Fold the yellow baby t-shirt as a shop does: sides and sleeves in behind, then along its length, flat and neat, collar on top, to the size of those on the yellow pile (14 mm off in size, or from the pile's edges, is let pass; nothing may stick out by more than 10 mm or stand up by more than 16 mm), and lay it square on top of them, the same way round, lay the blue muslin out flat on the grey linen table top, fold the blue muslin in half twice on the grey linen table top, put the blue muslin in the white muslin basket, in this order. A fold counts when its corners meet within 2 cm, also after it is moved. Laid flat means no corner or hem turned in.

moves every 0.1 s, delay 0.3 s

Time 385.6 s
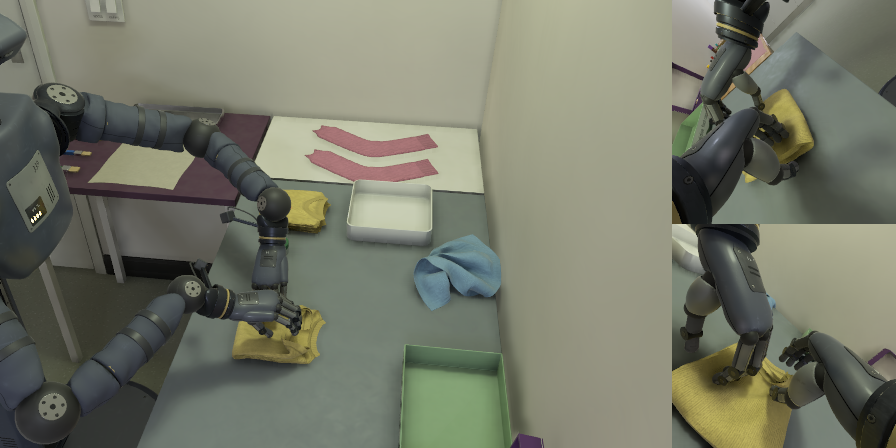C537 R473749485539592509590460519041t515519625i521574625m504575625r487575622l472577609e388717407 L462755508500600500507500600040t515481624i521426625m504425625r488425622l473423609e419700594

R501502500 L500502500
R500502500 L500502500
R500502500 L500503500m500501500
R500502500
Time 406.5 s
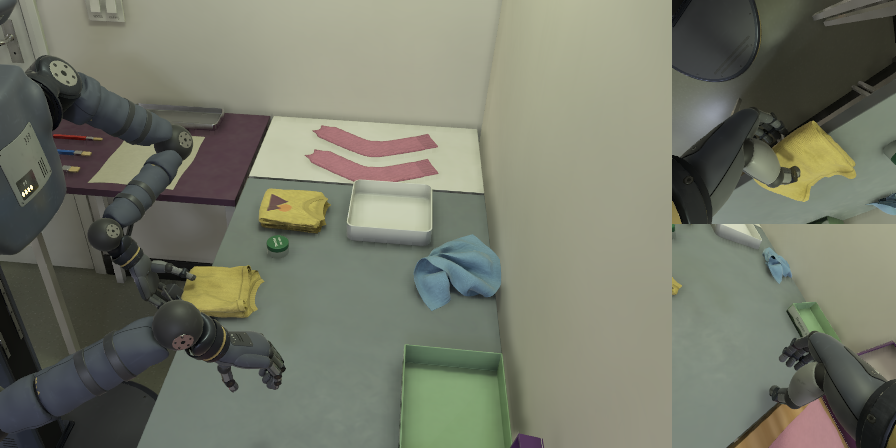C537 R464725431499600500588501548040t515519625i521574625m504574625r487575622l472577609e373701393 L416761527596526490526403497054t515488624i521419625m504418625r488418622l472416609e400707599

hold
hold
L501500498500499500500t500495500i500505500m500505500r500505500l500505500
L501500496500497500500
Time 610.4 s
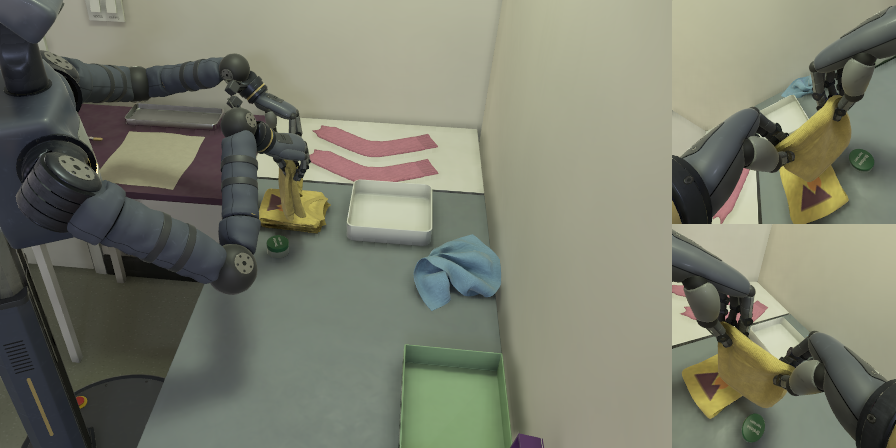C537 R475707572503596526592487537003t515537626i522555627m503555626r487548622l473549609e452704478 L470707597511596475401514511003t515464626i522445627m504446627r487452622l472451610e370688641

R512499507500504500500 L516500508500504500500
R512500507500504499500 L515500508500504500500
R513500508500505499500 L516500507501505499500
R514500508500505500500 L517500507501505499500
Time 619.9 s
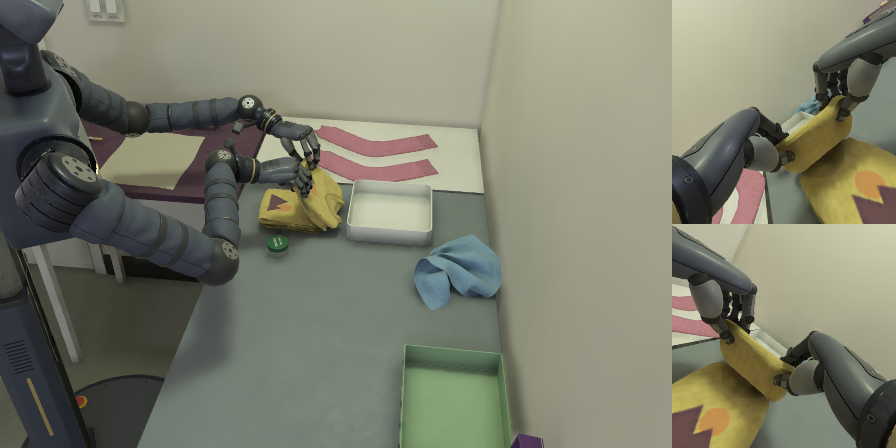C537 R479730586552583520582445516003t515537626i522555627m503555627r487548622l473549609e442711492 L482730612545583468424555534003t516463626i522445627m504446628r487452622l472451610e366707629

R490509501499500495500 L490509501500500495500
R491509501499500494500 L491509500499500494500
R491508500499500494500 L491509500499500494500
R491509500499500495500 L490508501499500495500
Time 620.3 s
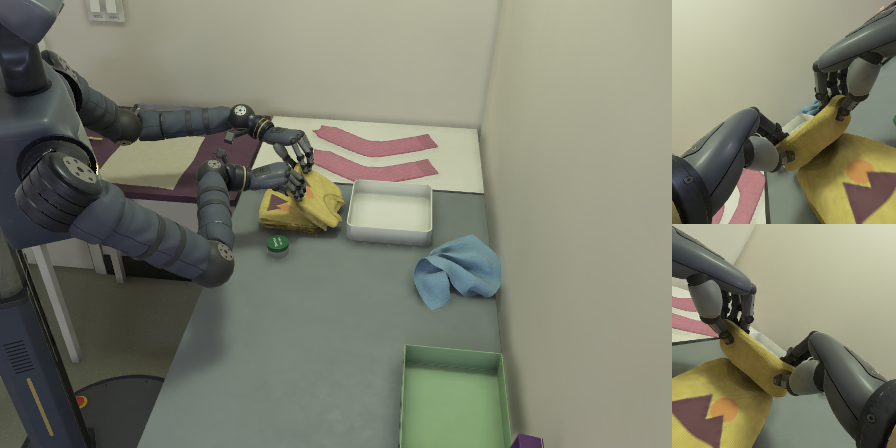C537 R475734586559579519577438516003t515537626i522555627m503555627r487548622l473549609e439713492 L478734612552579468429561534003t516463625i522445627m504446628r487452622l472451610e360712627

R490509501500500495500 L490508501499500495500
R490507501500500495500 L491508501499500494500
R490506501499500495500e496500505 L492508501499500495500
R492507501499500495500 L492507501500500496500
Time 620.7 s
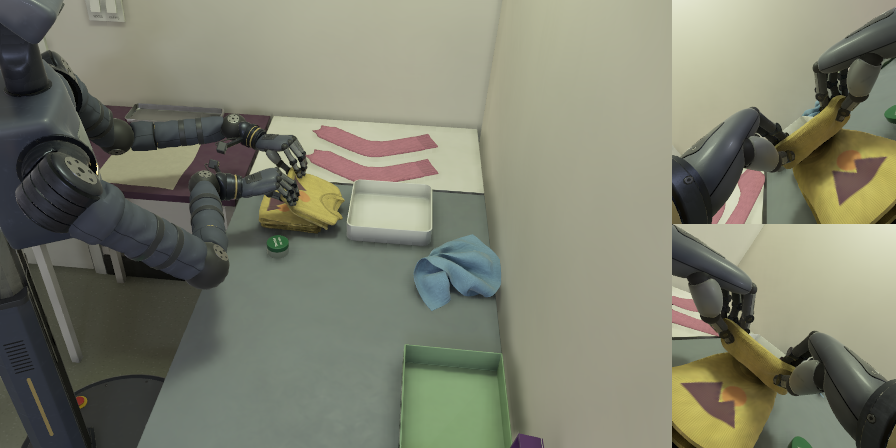C537 R471738587566573518571432517003t515537626i522555627m503555627r487548622l473549609e436715493 L474737613559573466434568533003t516463625i522445627m504446628r487452622l472451610e355716622

R493506501500500496500 L493506501500500496500
R493506500500500497500 L493505500500500496500
R494504500500500497500 L494504500499500497500
R496504500 L496504500499500498500
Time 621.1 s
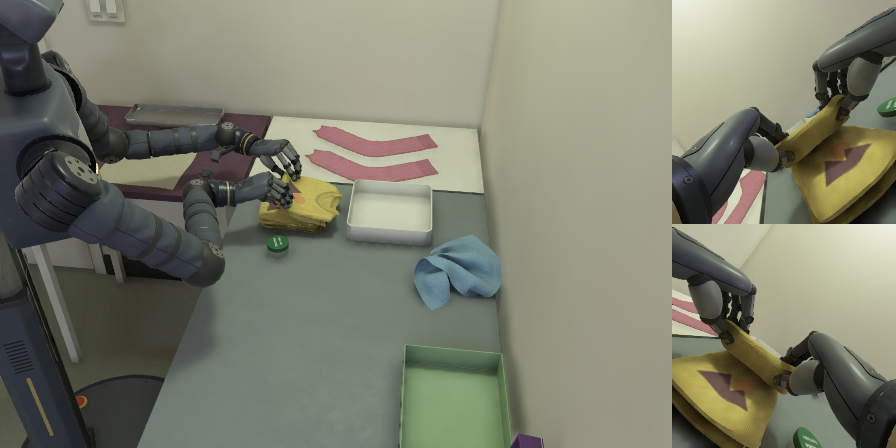C537 R468741587571568517566427517003t515537626i522555627m503555627r487548622l473549609e434716495 L471740613564569466440573533003t516463625i522445627m504446628r487452622l472451610e352720618

R497503500499500498500 L497503501500500498500e498501500
R498502500 L497502500
R498501500500500499500 L498502500500500499500
hold
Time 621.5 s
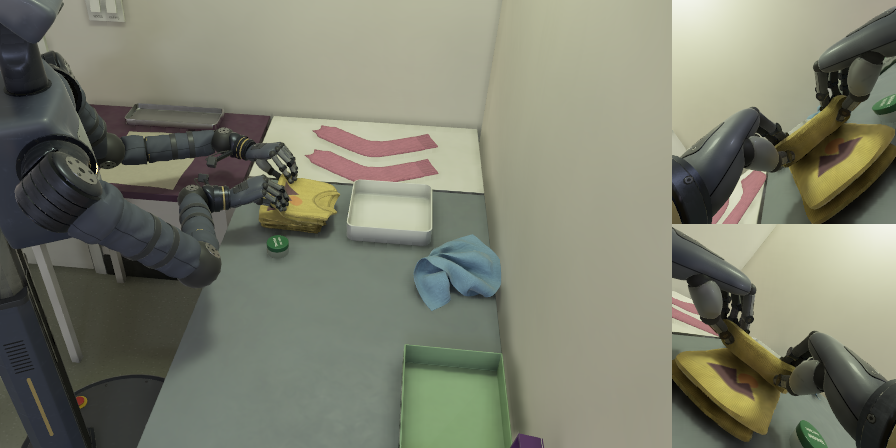C537 R465742587574565517563424517003t515537626i522555627m503555627r487548622l473549609e432717496 L469742613568565465443576532003t516463625i522445627m504446628r487452622l472451610e350722615

hold
hold
hold
L499500500
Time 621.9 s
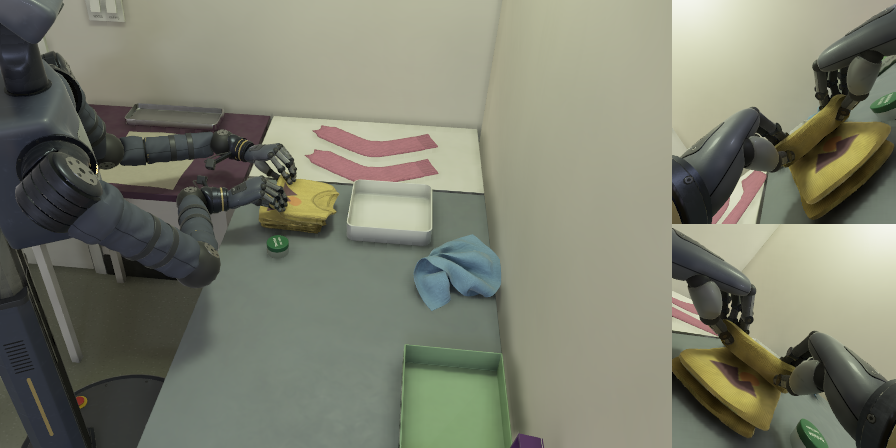C537 R465743587575564517562424518003t515537626i522555627m503555627r487548622l473549609e431717496 L468743613568564466444576532003t516463625i522445627m504446628r487452622l472451610e350723615

R498501500500500499500 L498500500
R497502500500500498500 L497501500500500499500
R495502501500500498500 L495502501500501497500
R493503501500500497500 L493503501499501496500
R492503501499500496500 L492503500499500496500
R492503500499501496500 L492504500500500496500
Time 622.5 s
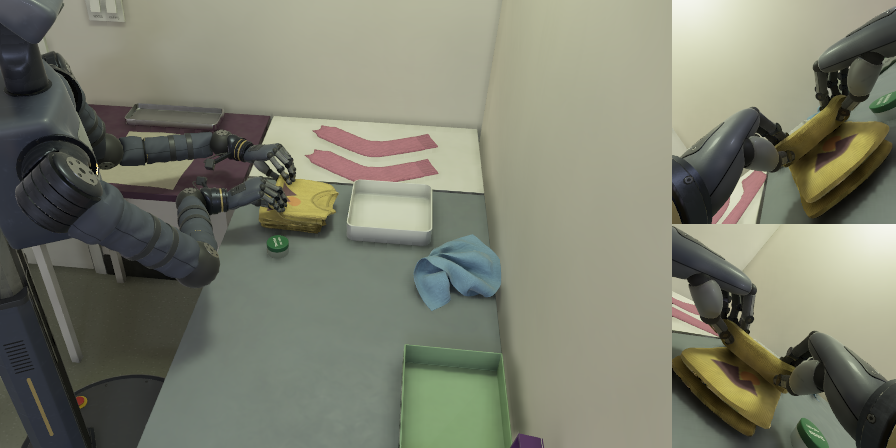C537 R464743587575563517561423518003t515537626i522555627m503555627r487548622l473549609e431717497 L467743613569564466444577532003t516463625i522445627m504446628r487452622l472451610e349723614

R492503500500501496500 L492503501500500496500
R493503501500500496500 L493503501499500496500
R493503501499500496500e490505501 L493503500499500496500
R494503500499500496500e488506500 L494503500500500496500
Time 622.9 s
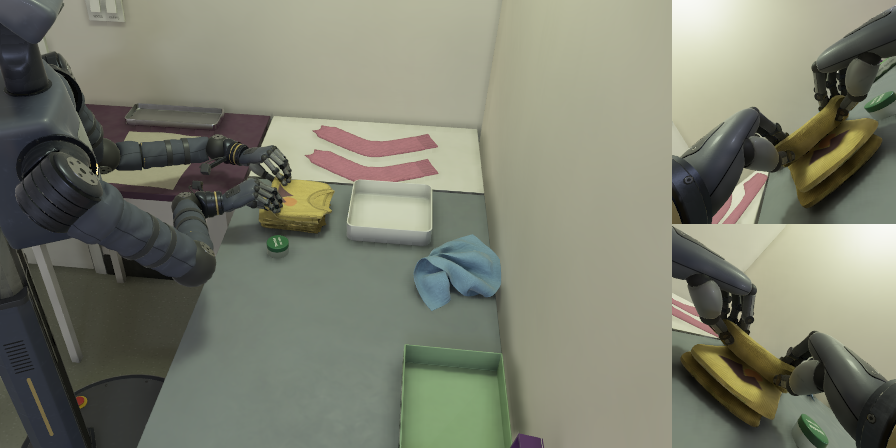C537 R461744588579560516557420518003t515537626i522555627m503555627r487548622l473549609e428718498 L464744614572559465450580532003t516463625i522445627m504446628r487452622l472451610e347725611

R494503500500500496500 L494503500500500496500
R494503501500500496500 L495502500499500497500
R496502501 L496502500499500498500
R498501500499500499500 L498501501
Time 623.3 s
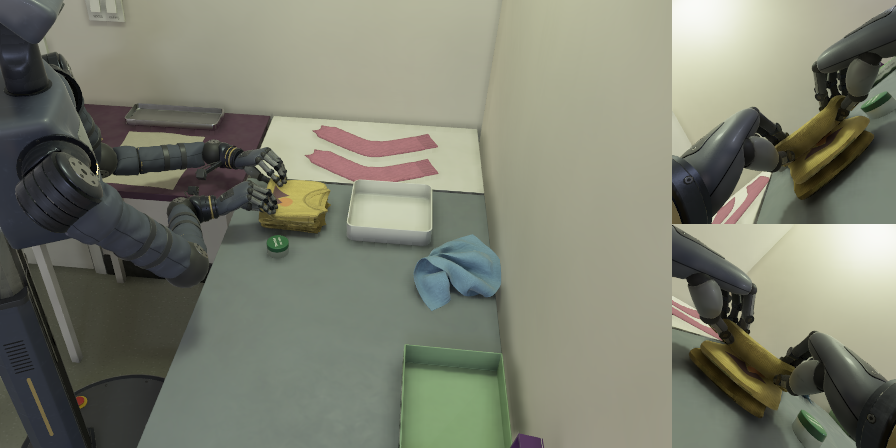C537 R458746588582555515552417519003t515537626i522555627m503555627r487548622l473549609e424720499 L461746614576555464455583531003t516463625i522445627m504446628r487452622l472451610e346726608

L499500500500500499500
hold
hold
L500500500
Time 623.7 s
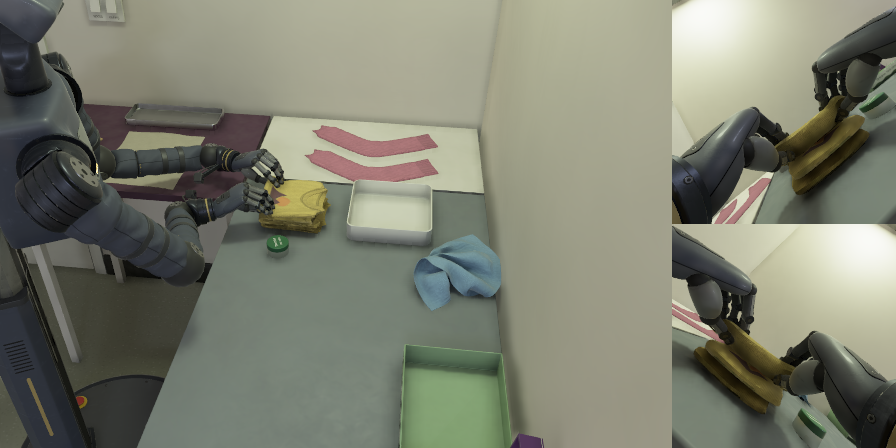C537 R457747588584551515549415519003t515537626i522555627m503555627r487548622l473549609e422720500 L460746614578552464457585530003t516463625i522445627m504446628r487452622l472451610e346727607

hold
Rt501519494i499489496m501493497r500500499l499501500
R501498500501499499500t501508497i499498498m501501498r500508500l497509501
R502497501t500491499i499511499m501512499r499517501l498517501
R502497501t500482499i499517499m501514499r500525501l500523500
R501498501t500480499i500518499m500515499r501518500
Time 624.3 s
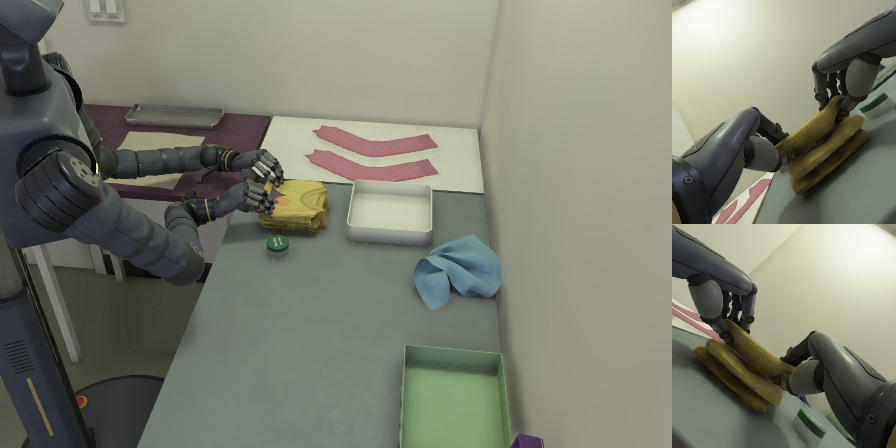C537 R456746588585551515548415519003t515537626i522556627m503556627r487549622l472549609e422720500 L460746614578551464458585530003t516463625i522445627m504446628r487452622l472451610e346727606

R500498500500499501500t500488499i500510499m500510499r501510498
R499498500500498503500t500490500m500505500l501506499
R498499500500498503500t500491501
R497498500500497503500t500492501r500501500l501502500
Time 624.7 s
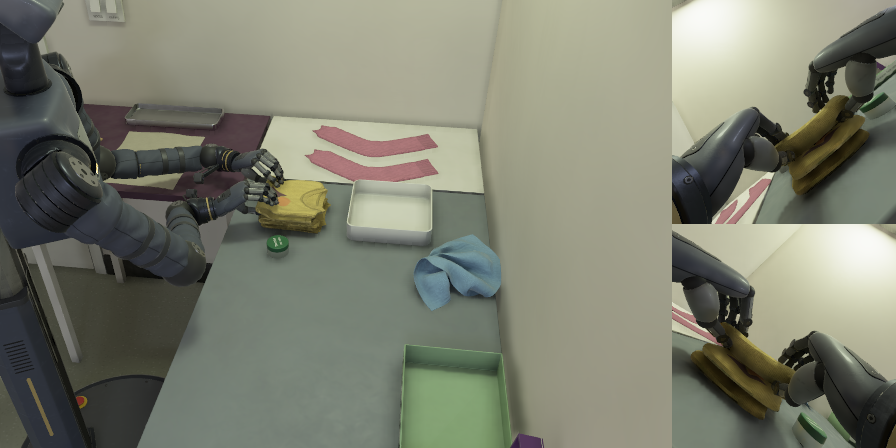C537 R457745589585551516548414519032t515525624i521573626m504571625r487573623l471573610e423720500 L460746614578551464458585530003t516463625i522445627m504446628r487452622l472451610e346727606

R497498500500496503500
R497498500500496504500
R495499500501496506500
R494499500501495507500
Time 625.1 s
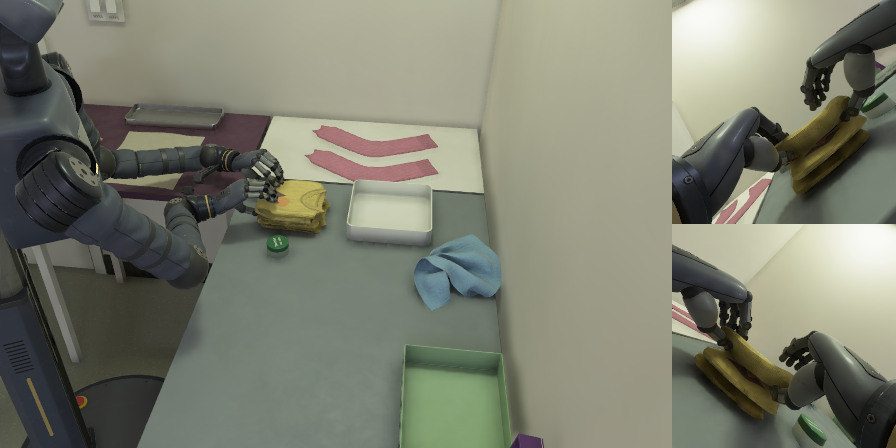C537 R456744589582554520551416521041t515519624i521575625m504575626r487575621l472577609e424720498 L460746614578551464458585530003t516463625i522445627m504446628r487452622l472451610e346727606

R492499500500494507500
R492499500500494506500t500499501
R492500500500493506500t500501500
R493500500499493507500t500504500
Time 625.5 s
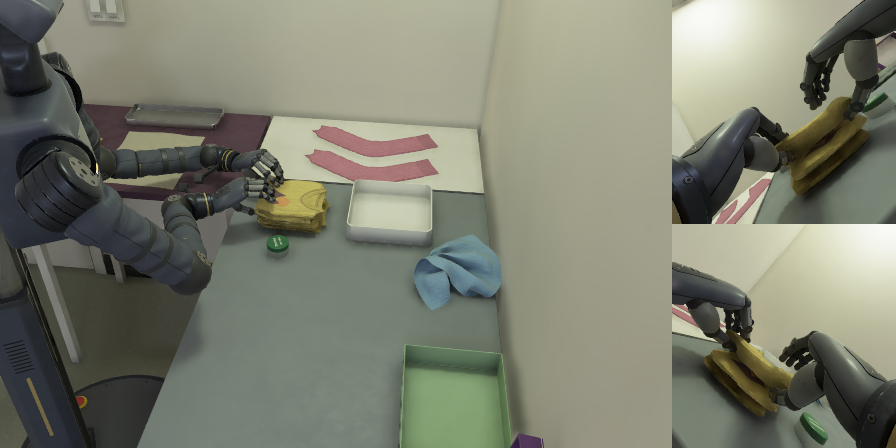C537 R454744589575561526556421524043t515516624i521575625m504575626r487575621l473577609e427721494 L460746614578551464458585530003t516463625i522445627m504446628r487452622l472451610e346727606

R495500500499493507500
R496499500500494506500
hold
R499499500
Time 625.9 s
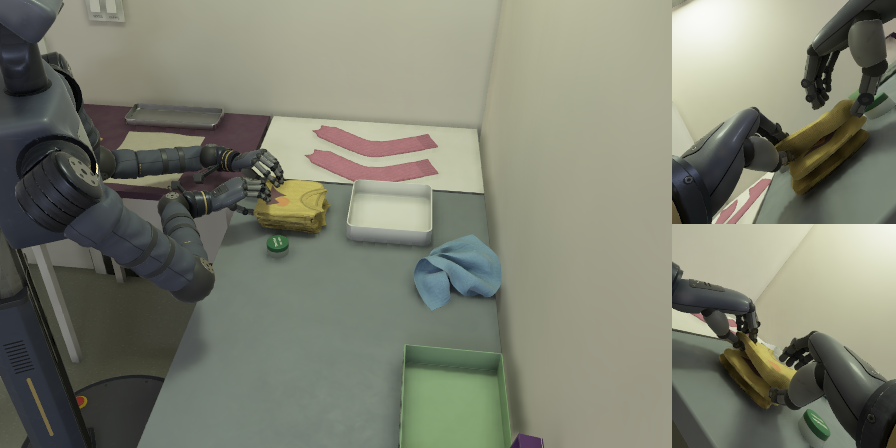C537 R450744590565569533561427531042t515517625i521575625m504575626r487575621l473577609e429721490 L460746614578551464458585530003t516463625i522445627m504446628r487452622l472451610e346727606

hold
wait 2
R500499499499500502500
R500497499499500503500
R501495499498500505500e505497500
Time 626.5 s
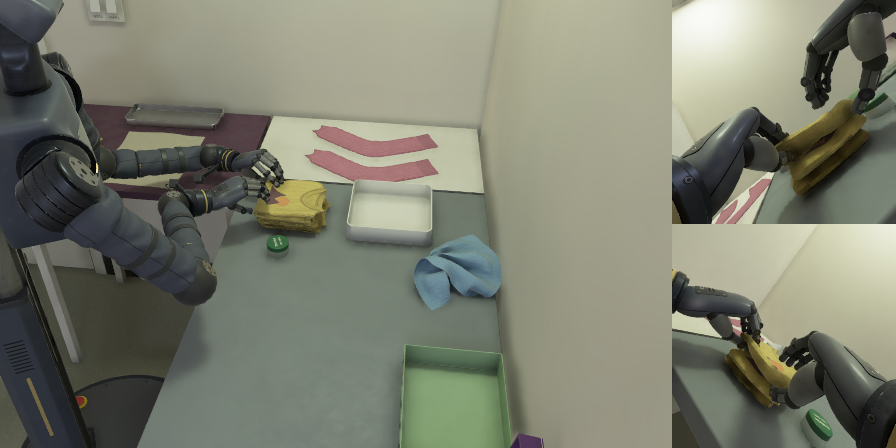C537 R449744590561571535563430534041t515519625i521575625m504575626r487575621l473577609e430721488 L460746614578551464458585530003t516463625i522445627m504446628r487452622l472451610e346727606

R502493499497500507500
R502491499497500509500
R502491499496500511500
R502492499496500512500
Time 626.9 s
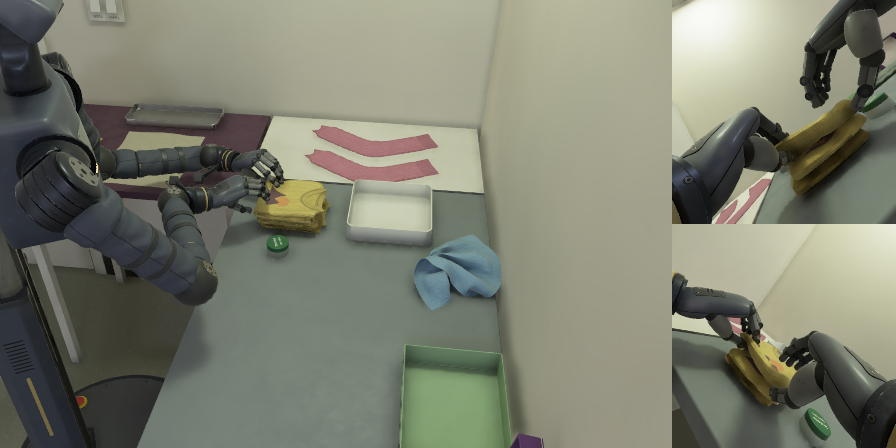C537 R449743589557575534566434535041t515519625i521575625m504575626r487575621l473577609e431720487 L460746614578551464458585530003t516463625i522445627m504446628r487452622l472451610e346727606

R502494500496499512500
R504496500495499511500
R506497500494500511500e507494506
R506498500494500511500e507493506
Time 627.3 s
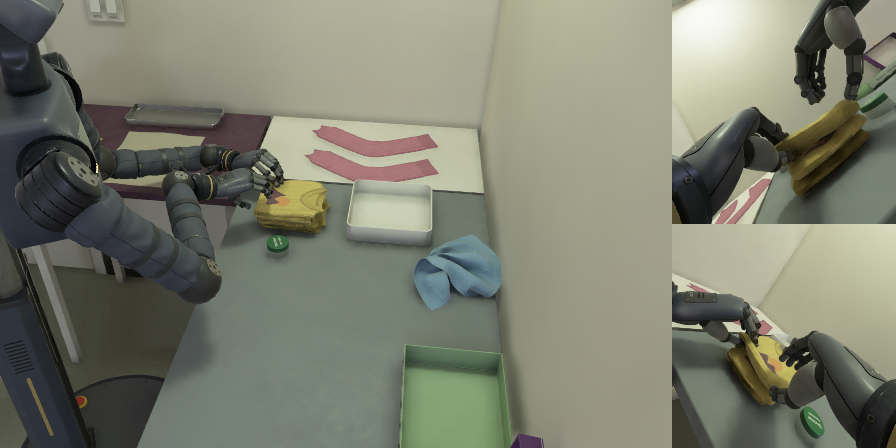C537 R449740589545585529576447538041t515519625i521575625m504575626r487575621l473577609e433719488 L460746614578551464458585530003t516463625i522445627m504446628r487452622l472451610e346727606

R507498501494500511500
R508498501494500512500
R508498500495499512500
R508499500495499511500
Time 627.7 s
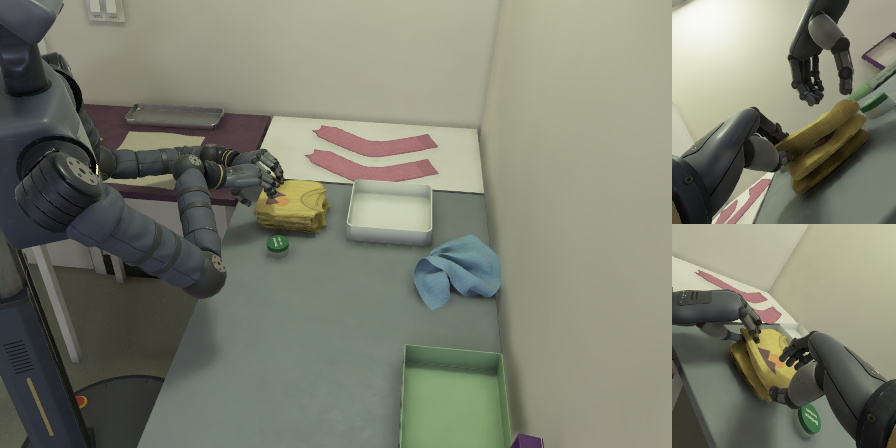C537 R451739589529593522583464543041t515519625i521575625m504575626r487575621l473577609e435717489 L460746614578551464458585530003t516463625i522445627m504446628r487452622l472451610e346727606

R508500500495500511500
R507504500496499511500
R506510500498498511500
R504514500499499508500
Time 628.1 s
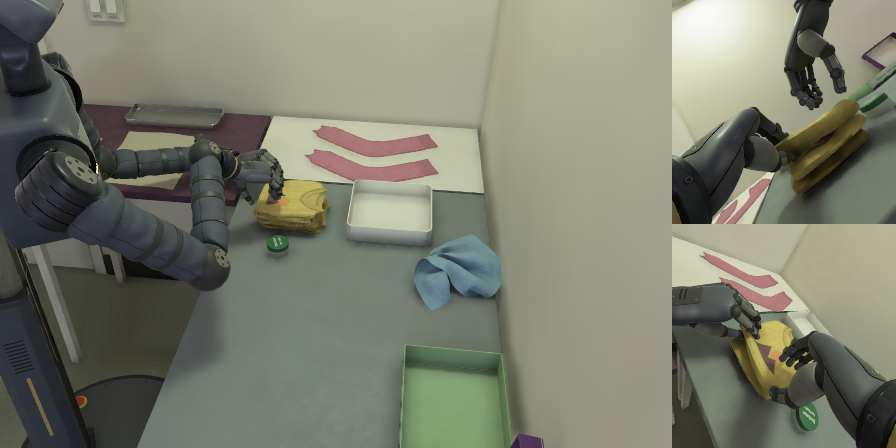C537 R454738589512598514587483546041t515519625i521575625m504575626r487575621l473577609e437715492 L460746614578551464458585530003t516463625i522445627m504446628r487452622l472451610e346727606

R502514499499500505500
R501512499
R500509500
hold
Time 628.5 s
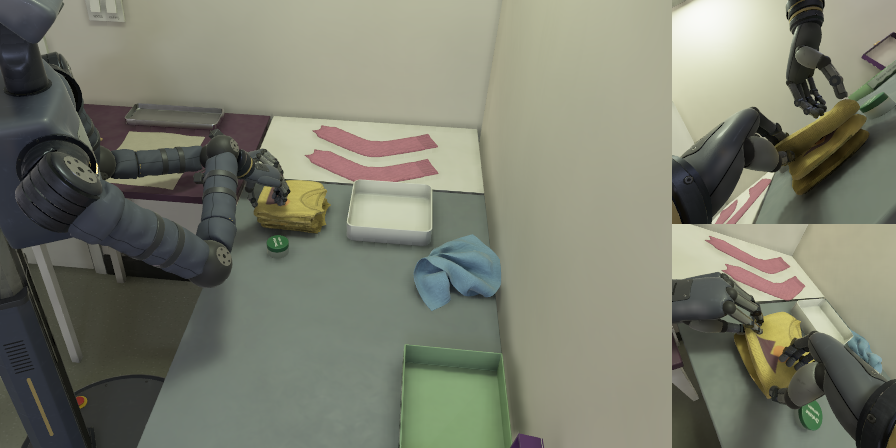C537 R456742589496599509588499548041t515519625i521575625m504575626r487575621l473577609e438714493 L460746614578551464458585530003t516463625i522445627m504446628r487452622l472451610e346727606

R500501500
hold
hold
Rt500501500
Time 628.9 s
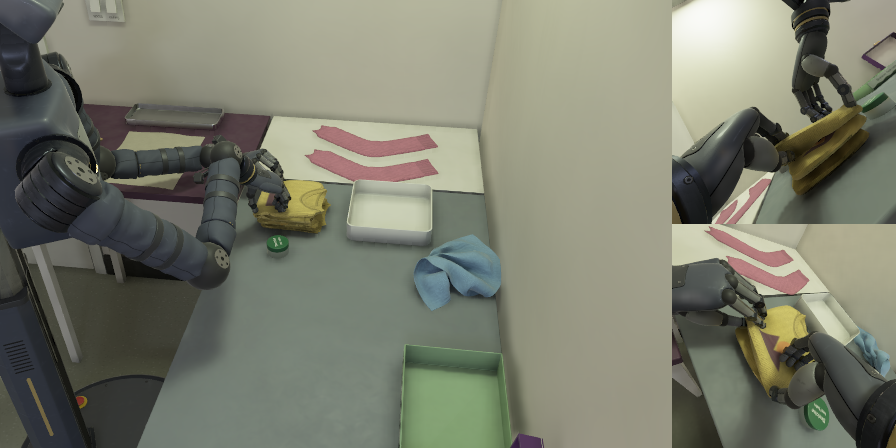C537 R456746588494599509588501548041t515519625i521575625m504574626r487575621l473577609e437715493 L460746614578551464458585530003t516463625i522445627m504446628r487452622l472451610e346727606

hold
R500501500
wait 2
Rm499500499
hold
Li498511496
L501498499t500489496i498504498m500502497r500494501l499494501
Rm500501501 L501497498t500505498i499491499m500488499r499486501l498482501
L501497498500501500500t500517499i499483499m500482498r499479500l498476500
L501497498t500519500i500483499r500479499l501482499
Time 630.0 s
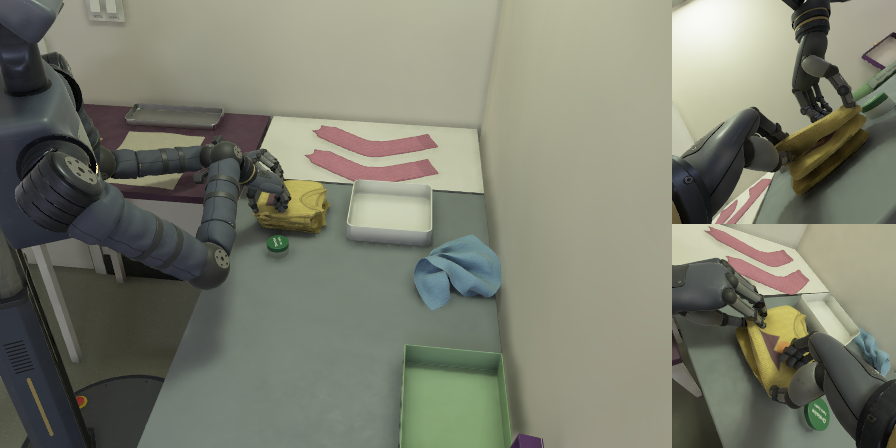C537 R456746589494599509588501548040t515520625i521575625m503574624r487575621l473577609e437715493 L460746614578551464458585530003t516463625i522445627m504446628r487452622l472451610e346727606

Rt499500499 L500497499500500501500i500488499m500489499r501486499l501490499
Rm501500500 L499498499500500502500i500496500m500496500l502494499
L498498500501500502500t500505500i500499500m500498500
Rt500499500 L498498500501500502500t500505500
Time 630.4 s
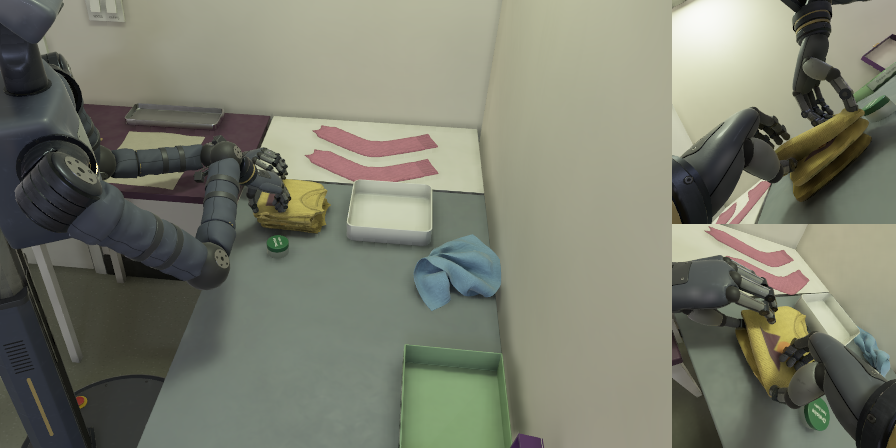C537 R456746589494599509588501548040t515520625i521575625m503574625r487575621l473577609e437715493 L460744613578551463458586531033t515477624i521428626m504429626r486429622l471427610e346727607

Rt500500501r500498500l500498500 L497497500500500503500
Rt501505500i500498500m500499500r500495500l500495500 L496497500500500504500
Rt501511499i500495500m500497500 L495498500501500505500t500499500
Rt501512498i500494500m500496500r500496500 L494498500501500505500
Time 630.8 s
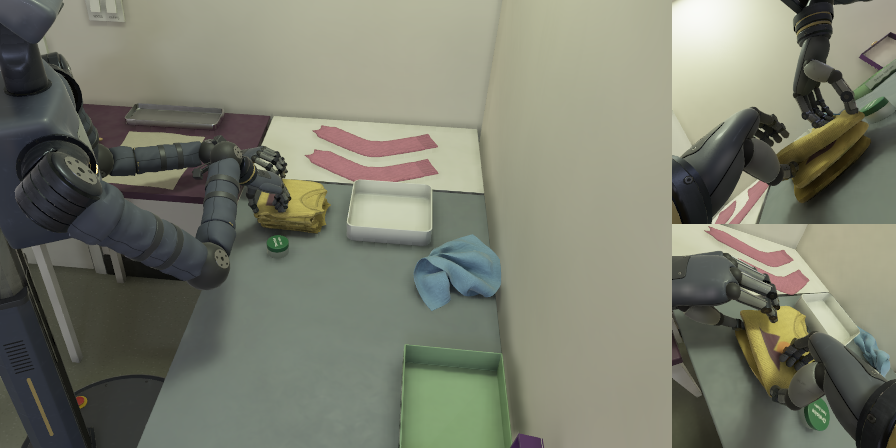C537 R456746589494599509588501548040t515519624i521575625m504574625r487575621l473577609e437715493 L459744613576554464455584532041t515481624i521426625m504425626r487425621l473423609e344726608

Rt500506499i500496500r500497500l500497500 L493498501500500504500t500498500
Rm500497500r500496500l500496500 L492499501500500504500
Rt500498501r500496500l500496500 L491500502501500505500
Rl500497500 L491500502501500505500
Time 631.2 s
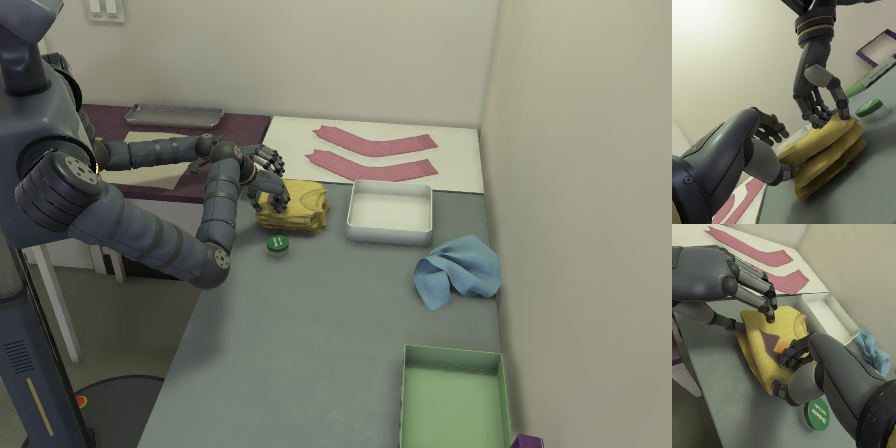C537 R456746589494599509588501548026t516529623i521570625m504571625r487570621l473572609e437715493 L457743613572560464449580532041t515482624i521426625m504425626r487425621l473423609e340725611

Rt500498501m500499500r500497500 L493499502500500504500
Rm500498500l500498500 L494498502500500504500e492492511
Rt500499500 L495494502501500505500
Rr500499500 L497491503501500507500
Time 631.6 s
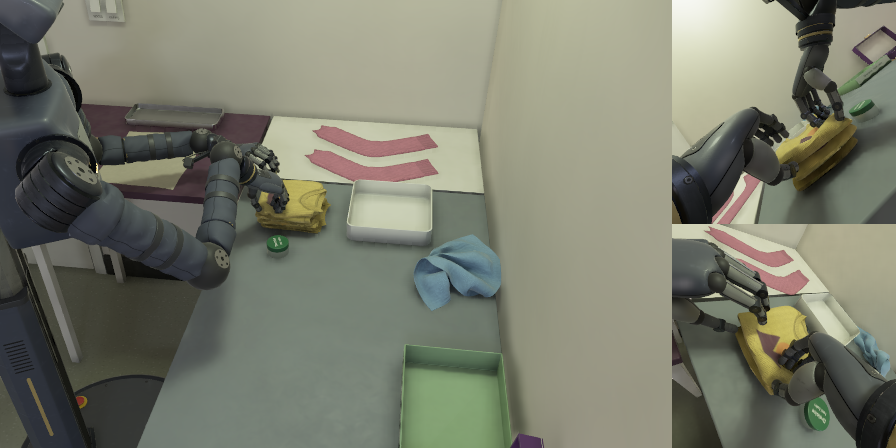C537 R456746589494599509588501548026t516528624i521569625m504569625r487566621l472567609e437715493 L453743614567565465444576533040t515481624i521425625m504425626r487425621l473423609e336722614

L500487503501500508500
Rt500499500 L501486502501500507500
L501492501501500505500
hold
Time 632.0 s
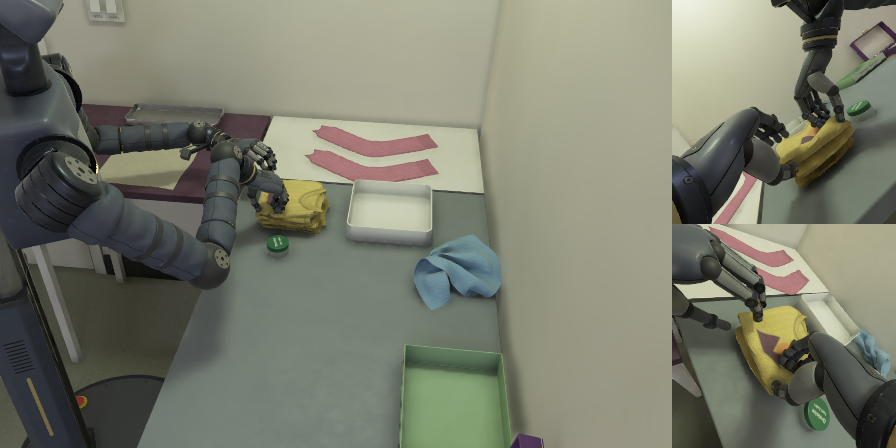C537 R456746589494599509588501548026t516527624i521569625m504568625r487564621l472566609e437715493 L451740615561571466437570533040t515481624i521425625m504425626r487425621l473423609e333718620

L500499500
hold
hold
Rt500497500i500502500m500502500r500503500l500503500
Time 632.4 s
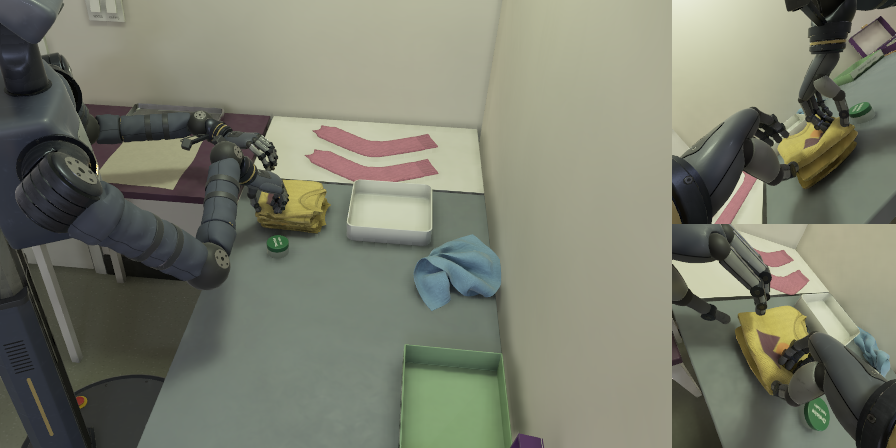C537 R456746589494599509588501548027t515527624i521569625m504568625r487564621l472566609e437715493 L451737616557575467433566534040t515481624i521425625m504425626r487425621l473423609e332713625

Rt500494500i500504500m500505500r500508500l500508500
Rt500492500i500506500m500507500r500511500l500511500
Rr500509500l500509500
Rm499505500
Rt500499501
hold
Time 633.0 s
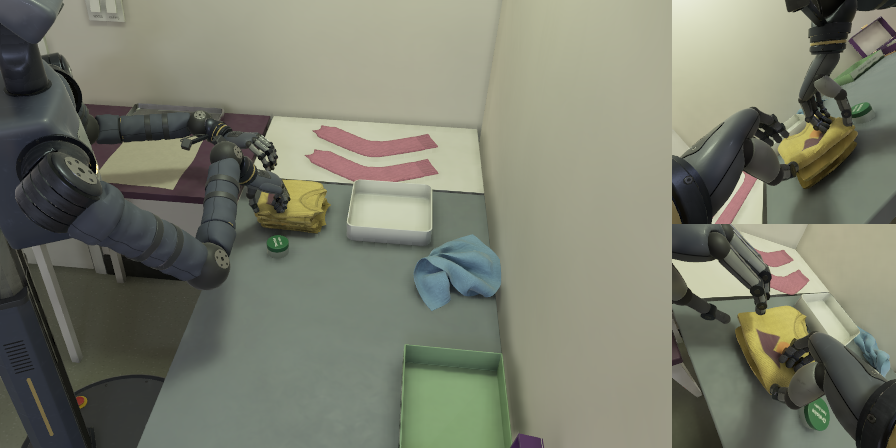C537 R456746589494599509588501548038t515520624i521574625m504573625r487573621l472575610e437715493 L451737616557575467433566534040t515481624i521425625m504425626r487425621l473423609e332713625

R500499500m500502501
Rm500501501
hold
hold
hold
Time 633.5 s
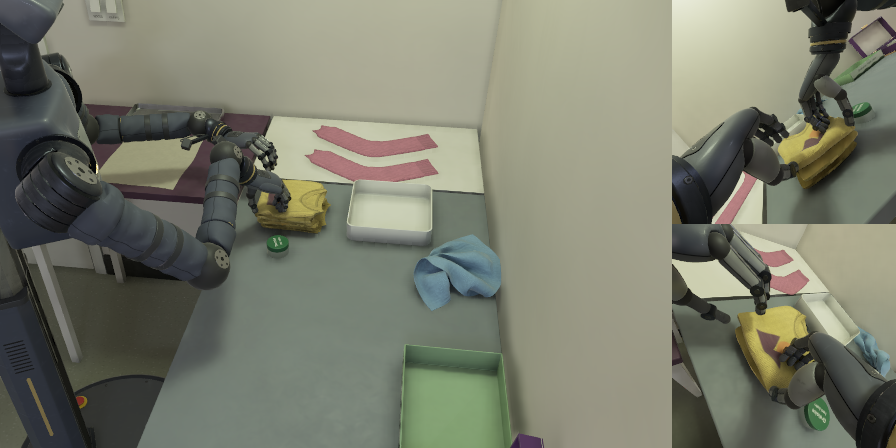C537 R456746589494599509588501548042t515518625i521575625m504576625r487576621l472578610e437715493 L451737616557575467433566534040t515481624i521425625m504425626r487425621l473423609e332713625

R500497500m500499500e504497499
R501493500
R501488499501499500500
R501485498
R503487495500495499500
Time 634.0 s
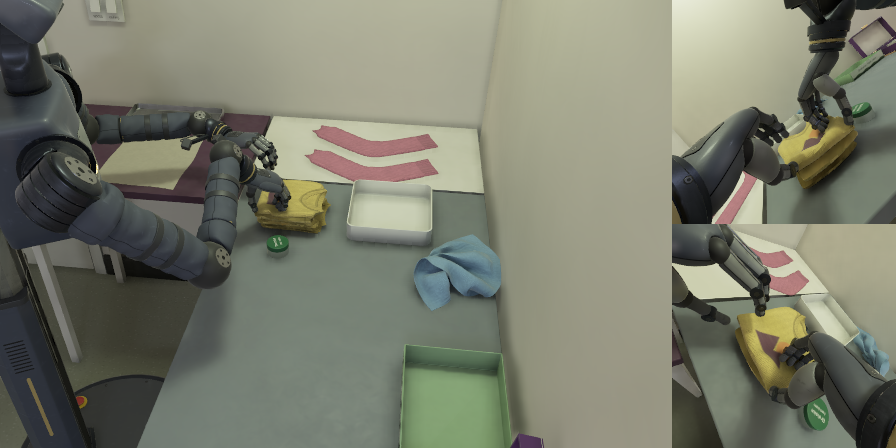C537 R456745589494599509588501548042t515518625i521575625m504576626r487576621l472578610e437714493 L451737616557575467433566534040t515481624i521425625m504425626r487425621l473423609e332713625

R505489492499491498500
R507491487498489497500
R510492483499489497500
R511493480499489497500
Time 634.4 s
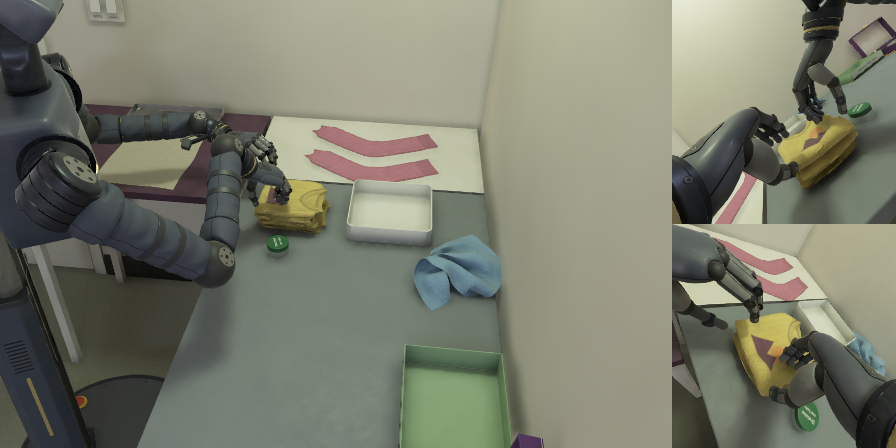C537 R457739587495599509585500553042t515518625i521575625m504576626r487576621l472578610e440713492 L451737616557575466433566534040t515481624i521425625m504425626r487425621l473423609e332713625

R511495480499488497500
R511497483499488497500
R511499486499489498500
R511500488498489499500
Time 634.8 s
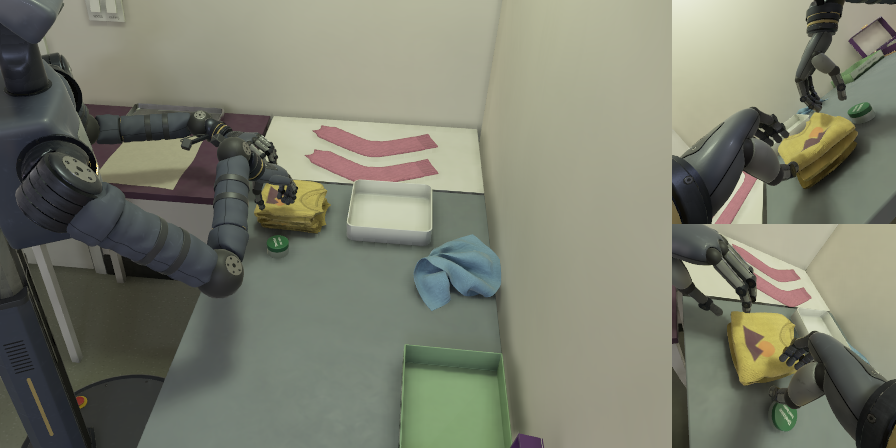C537 R461736579498600507575497566042t515518625i521575625m504576626r487576621l472578610e445711483 L451737616557575466433566534040t515481624i521425625m504425626r487425621l473423609e332713625

R510500488498488500500
R509501489499488500500
R509501489499488500500e509490485
R509501490498489500500e509489487
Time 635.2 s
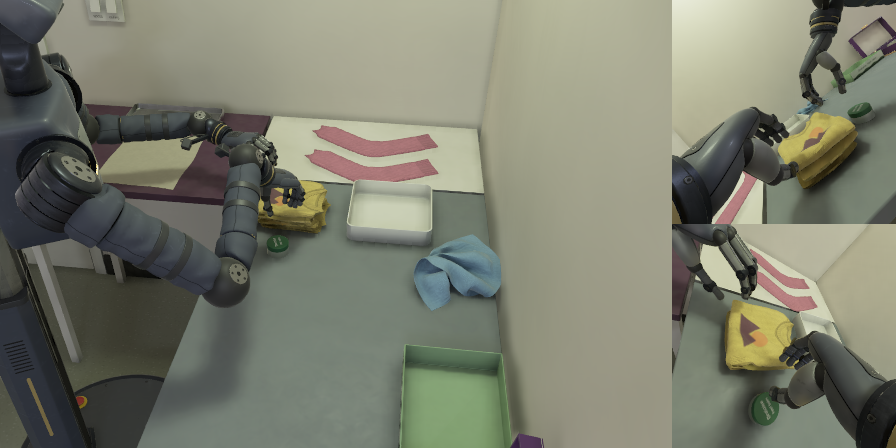C537 R466736573500600504561497579042t515518625i521575625m504576626r487576621l472578610e449709474 L451737616557575466433566534040t515481624i521425625m504425626r487425621l473423609e332713625

R509502492498489500500
R507502494499490500500
R506501495500493500500
R504501496499495500500
